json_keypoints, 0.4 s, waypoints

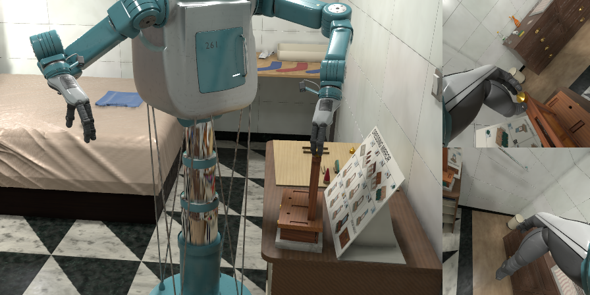R 189 -540 395, -1 1 -100, 100 -1 -1, 96, tips 15 -12 123, 21 106 124, 4 106 125. L 519 3 308, 2 -2 -100, -54 84 -3, 29, tips 15 -25 124, 24 -68 125, 7 -69 125. Base. Camera 1310 -1065 832, -69 62 -38, 66 75 1
{"right": {"points": [189.7, -541.0, 515.4, 131.1, -539.6, 395.8, 247.1, -540.7, 395.1], "thumb": [15.0, -12.0, 123.1], "index": [21.2, 105.7, 124.2], "middle": [4.0, 106.3, 125.3]}, "left": {"points": [516.8, 5.5, 428.2, 506.0, 23.1, 307.5, 532.3, -17.8, 309.0], "thumb": [14.8, -25.3, 123.8], "index": [24.3, -68.4, 124.8], "middle": [6.9, -69.5, 124.9]}, "base": [0.0, 0.0, 0.000]}

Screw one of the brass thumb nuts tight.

{"right": {"points": [189.9, -540.9, 515.1, 131.3, -539.6, 395.4, 247.3, -540.7, 394.8], "index": [21.2, 105.6, 124.3]}, "left": {"points": [515.5, 4.7, 428.4, 498.9, 17.1, 307.6, 537.7, -12.8, 309.2], "thumb": [15.3, -25.0, 124.2], "index": [24.3, -67.7, 125.0], "middle": [6.9, -69.7, 124.9]}, "base": [0.1, -0.1, 0.000]}
